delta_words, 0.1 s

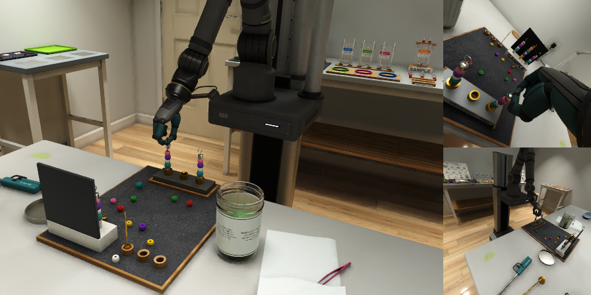R -121 351 812, -5 100 -7, -55 -9 -83, 0, tips 15 32 90, 16 44 91, 6 37 57. Base. Camera 1201, 2 40 92, 100 -4 0

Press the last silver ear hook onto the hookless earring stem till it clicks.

R down 3 tipaway 0 open 1t500502500i501499500m500500501
